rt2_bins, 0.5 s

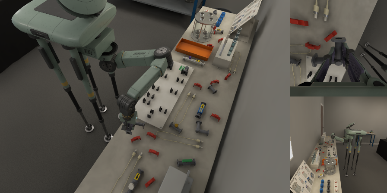R 521 -306 118, 0 0 -100, -98 -18 0, 18. Base. Camera 805 -709 1080, -25 53 -81, 91 41 -1

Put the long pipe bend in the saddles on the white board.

0 131 169 128 128 128 202 253 128 128 128
